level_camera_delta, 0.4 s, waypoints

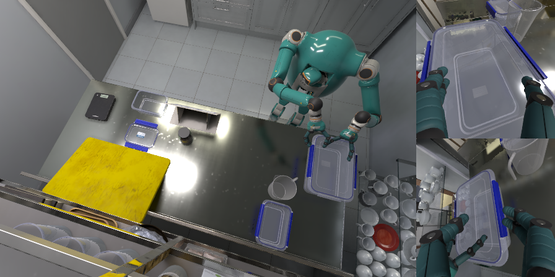R 569 1134 385, 22 68 -70, -79 55 29, 60, tips 0 -39 146, 12 38 146, -12 37 146. L 721 1224 366, -42 62 -67, -82 6 57, 126, tips 0 75 145, 12 -74 146, -12 -74 147. Base. Camera 2246, -3 93 35, 100 4 0

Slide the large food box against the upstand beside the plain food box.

R500500500500500500499t500500499i500500500m500500500 L499528501t500500500i500501500m500501500 B500500500
